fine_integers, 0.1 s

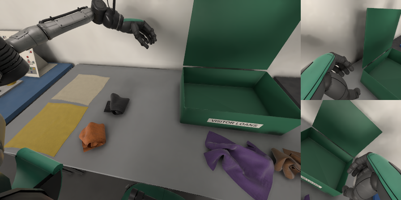R 444 -301 370, 9 1 -100, 98 16 9, 32, tips 15 23 124, 21 70 126, 4 70 125, -12 71 122, -27 73 109. L 645 211 276, -10 -67 -73, -96 26 -11, 43, tips 15 -18 124, 21 -76 125, 4 -76 125, -13 -76 122, -28 -78 109. Base. Head 19 40. Camera 140 28 481, 63 25 -74, 32 -95 -5
44408,-30087,36962,19993,23393,1069,3162,1547,2295,12424,2078,6956,12554,398,6957,12527,-1244,7079,12187,-2716,7259,10928,64513,21079,27602,14886,-20406,7032,4279,1474,-1796,12444,2128,-7593,12518,415,-7557,12516,-1268,-7647,12186,-2780,-7789,10934,0,0,0,3309,7004

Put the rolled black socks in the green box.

44416,-30094,36957,19992,23392,1068,3140,1537,2327,12418,2074,6940,12551,402,6971,12522,-1242,7084,12184,-2723,7273,10929,62574,22376,26024,14104,-21757,5921,4440,1476,-1633,12445,2128,-7668,12517,415,-7710,12516,-1265,-7679,12186,-2781,-7943,10935,1,4,1,3303,7004
